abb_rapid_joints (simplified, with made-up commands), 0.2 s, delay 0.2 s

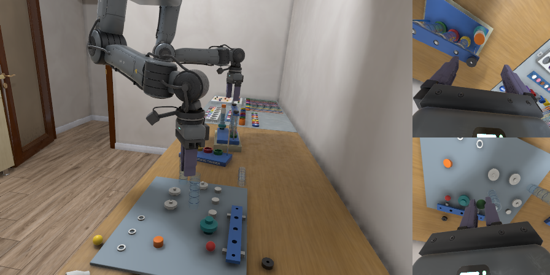R joints -19 -10 35 105 -31 -83 -34, 253 -383 149, 0 0 -100, -48 88 0, 21. L joints -14 -6 25 112 3 -97 -4, 310 386 222, 0 0 -100, -42 91 0, 94. Torso joints 710. Base. Camera 375 -958 428, -13 94 -31, 99 16 6
T_ROB_R: MoveAbsJ [-19.3,-9.6,35.4,105.5,-31.3,-83.1,-34.1], v10, fine, tool0;
T_ROB_R: g_MoveTo 20.6;
T_ROB_L: MoveAbsJ [-14.0,-6.0,25.1,112.2,3.2,-97.0,-3.9], v10, fine, tool0;
T_ROB_L: g_MoveTo 94.0;
Set_torso [710.1];
Set_base [0.0,0.0,0.0];

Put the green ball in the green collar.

T_ROB_R: MoveAbsJ [-25.0,-4.3,19.4,108.0,-32.5,-81.8,-33.5], v400, fine, tool0;
T_ROB_R: g_MoveTo 16.7;
T_ROB_L: MoveAbsJ [-14.0,-6.1,25.1,112.2,3.2,-97.0,-3.9], v10, fine, tool0;
Set_base [0.0,0.1,0.0];
